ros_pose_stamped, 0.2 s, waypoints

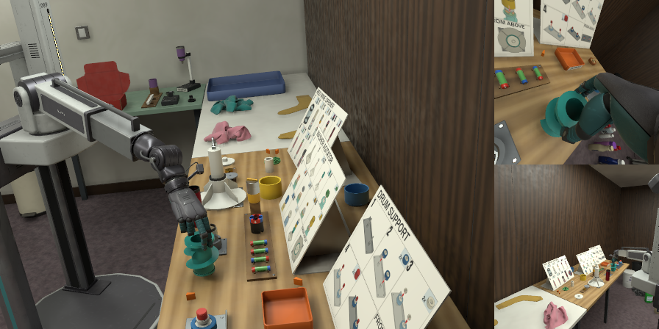R 742 -332 879, 0 0 -100, 77 -64 0, 72, tips 15 5 123, 24 91 122, 6 91 123, -8 28 68, -17 30 58. Base. Camera 1333 -1405 1555, -35 86 -37, 94 33 -10
pose: {position: {x: 0.7419, y: -0.3316, z: 0.8793}, orientation: {x: 0.906, y: 0.423, z: 0.002, w: 0.000}}
gripper: {position: 0.0718}
thumb: {thumb_x: 0.0151, thumb_y: 0.0045, thumb_z: 0.1226}
index: {index_x: 0.0239, index_y: 0.0914, index_z: 0.1224}
middle: {middle_x: 0.0060, middle_y: 0.0914, middle_z: 0.1229}
ring: {ring_x: -0.0080, ring_y: 0.0282, ring_z: 0.0679}
little: {little_x: -0.0165, little_y: 0.0302, little_z: 0.0584}
base: {forward: 0.0000, left: 0.0000, turn_left: 0.000}

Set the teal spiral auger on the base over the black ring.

pose: {position: {x: 0.7368, y: -0.3176, z: 0.9269}, orientation: {x: 0.907, y: 0.421, z: 0.002, w: 0.000}}
gripper: {position: 0.0571}
thumb: {thumb_x: 0.0178, thumb_y: 0.0441, thumb_z: 0.1143}
index: {index_x: 0.0221, index_y: 0.0716, index_z: 0.1234}
middle: {middle_x: 0.0061, middle_y: 0.0705, middle_z: 0.1200}
ring: {ring_x: -0.0081, ring_y: 0.0278, ring_z: 0.0657}
little: {little_x: -0.0164, little_y: 0.0311, little_z: 0.0573}
